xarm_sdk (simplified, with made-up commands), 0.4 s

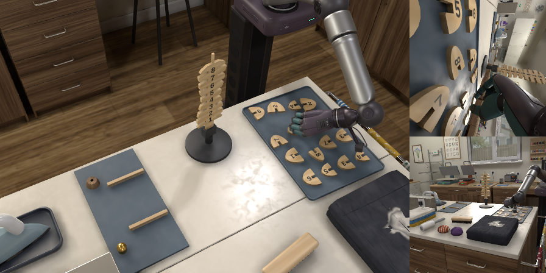R 538 -254 921, -81 -4 -58, 4 -100 0, 6, tips 15 31 125, 16 61 126, 6 44 74, -10 40 66, -21 39 59. Base. Camera 1228 -977 1950, -57 32 -75, 48 88 1
arm.set_servo_cartesian([538.1, -254.3, 921.2, 179.8, 54.3, 2.3])
arm.set_gripper_position(56)
arm.move_thumb(15.1, 31.2, 124.8)
arm.move_index(15.7, 61.3, 125.5)
arm.move_middle(6.1, 43.7, 74.4)
arm.move_ring(-9.6, 40.0, 65.7)
arm.move_little(-21.2, 39.1, 59.3)
base.move(0.0, 0.0, 0.0)

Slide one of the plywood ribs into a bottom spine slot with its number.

arm.set_servo_cartesian([535.3, -256.2, 902.7, 179.8, 54.3, 2.3])
arm.set_gripper_position(59)
arm.move_thumb(15.2, 30.9, 124.9)
arm.move_index(15.5, 61.9, 125.6)
arm.move_middle(6.1, 43.6, 73.7)
arm.move_ring(-9.7, 40.8, 66.1)
arm.move_little(-20.8, 38.4, 59.3)
